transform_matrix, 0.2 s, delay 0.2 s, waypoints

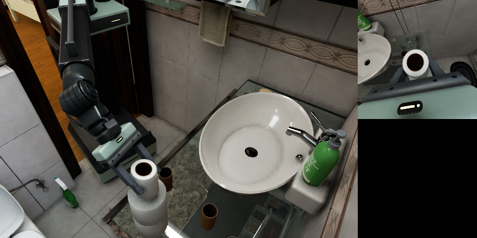R 1016 -263 269, 62 22 -75, 33 -94 -1, 61. Camera 1325 -420 809, -55 46 -69, 64 77 1
matrix: 0.712 0.327 0.621 1.016 0.241 -0.945 0.221 -0.263 0.659 -0.007 -0.752 0.269; gripper: 0.061

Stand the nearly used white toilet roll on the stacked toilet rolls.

matrix: 0.715 0.321 0.622 1.016 0.239 -0.947 0.214 -0.265 0.657 -0.004 -0.754 0.270; gripper: 0.059
